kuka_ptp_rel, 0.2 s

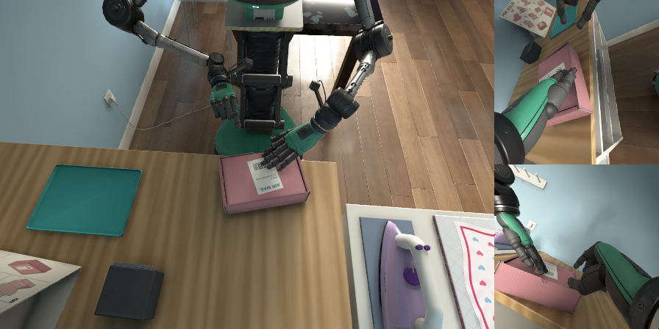R joints 48 55 -86 123 -47 -55 113, 483 -64 945, 71 32 -63, 64 7 76, 11, tips 15 28 124, 15 65 126, 6 43 74, -10 40 66, -21 39 59. L joints 40 30 -36 88 63 -74 -36, 517 112 861, -2 4 -100, -41 91 4, 31, tips 55 -104 74, 27 -143 97, 3 -157 98, -17 -145 98, -40 -122 85. Torso joints 293. Base. Camera 941 1 1551, -47 -4 -88, -6 100 -2

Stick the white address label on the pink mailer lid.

R: PTP_REL {A1 0.00, A2 -0.02, A3 -0.01, A4 0.11, A5 0.02, A6 -0.10, A7 -0.12}
R: GRIP(11.5)
L: PTP_REL {A1 -0.12, A2 0.11, A3 0.01, A4 0.19, A5 0.02, A6 0.07, A7 0.04}
L: GRIP(16.4)
L: SET_middle({middle_x 0.7, middle_y -2.1, middle_z -2.8})
L: SET_ring({ring_x -0.1, ring_y 0.1, ring_z -1.0})
